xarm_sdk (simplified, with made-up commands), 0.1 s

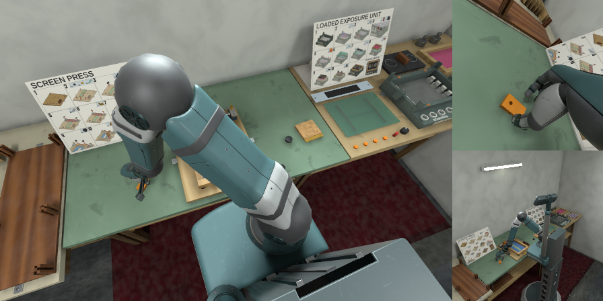R 399 346 22, 4 -4 -100, 66 75 0, 26, tips 15 18 124, 15 75 125, 6 43 74. Base. Camera 3 150 766, 47 -18 -87, -35 -94 0
arm.set_servo_cartesian([398.5, 345.5, 21.6, -179.8, 3.2, 138.4])
arm.set_gripper_position(234)
arm.move_thumb(15.1, 18.0, 124.1)
arm.move_index(15.2, 75.5, 125.3)
arm.move_middle(6.1, 43.4, 74.5)
base.move(0.0, 0.0, 0.0)

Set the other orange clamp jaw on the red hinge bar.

arm.set_servo_cartesian([395.6, 346.7, 6.1, -180.1, 3.4, 138.9])
arm.move_thumb(15.0, 18.6, 124.0)
arm.move_middle(6.1, 43.4, 74.6)
base.move(-0.1, 0.0, 0.0)
